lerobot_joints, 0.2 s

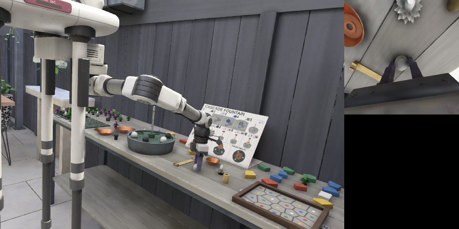R joints 92 96 -111 97 -86 68 40, 599 -376 19, 0 0 -100, -61 -79 -1, 36. Torso joints 688. Base. Camera -300 -1004 446, 73 67 -17, 69 -72 11
{"j1.pos": 91.7, "j2.pos": 96.2, "j3.pos": -111.4, "j4.pos": 96.7, "j5.pos": -85.8, "j6.pos": 67.9, "j7.pos": 40.4, "grip.pos": 33, "t1.pos": 687.8, "forward.pos": 0.0, "left.pos": 0.0, "turn_left.pos": 0.0}

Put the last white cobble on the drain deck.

{"j1.pos": 91.7, "j2.pos": 96.2, "j3.pos": -111.4, "j4.pos": 96.7, "j5.pos": -85.8, "j6.pos": 67.9, "j7.pos": 40.4, "grip.pos": 22, "t1.pos": 687.8, "forward.pos": -0.1, "left.pos": 0.0, "turn_left.pos": 0.0}
